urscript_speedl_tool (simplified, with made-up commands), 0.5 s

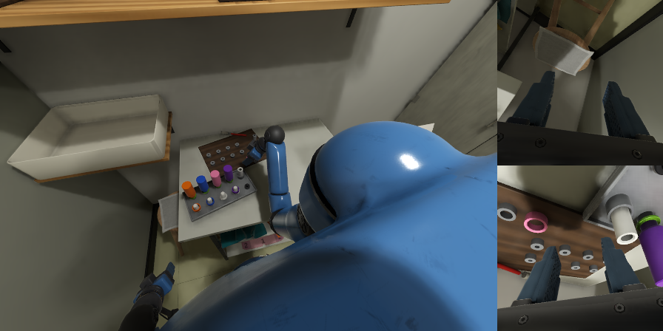R -2 614 517, -45 86 23, -41 3 -91, 49. L -312 716 57, -25 82 52, -78 14 -61, 58. Base. Head -38 52. Camera 1512, 0 79 61, 100 0 0

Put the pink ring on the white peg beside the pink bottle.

right: speedl(in_tool([-0.008, -0.123, 0.071, -0.15, 0.00, -0.13]), a=5)
right: rq_move(122)
left: speedl(in_tool([0.000, 0.000, 0.000, 0.00, 0.00, 0.00]), a=5)
left: rq_move(98)
set_base([0.000, 0.000, 0.000])
set_head([0.00, 0.00])
